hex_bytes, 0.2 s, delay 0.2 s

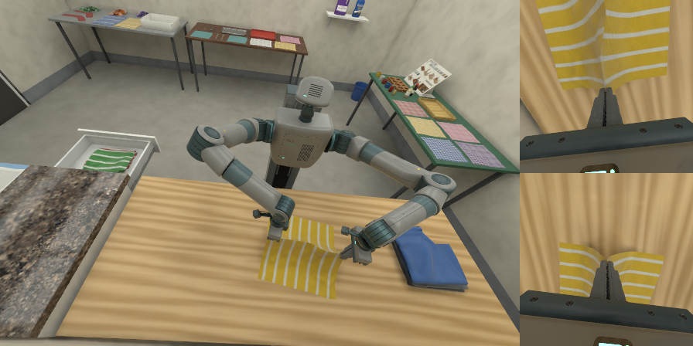R 139 826 315, 0 100 0, 22 0 97, 2. L 453 827 243, -1 100 0, 22 0 97, 2. Base. Camera 1752, 8 77 63, 99 -11 0

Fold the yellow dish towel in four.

7FD7E46AF800800800FFF8067EF6A5800800800FFF800800800
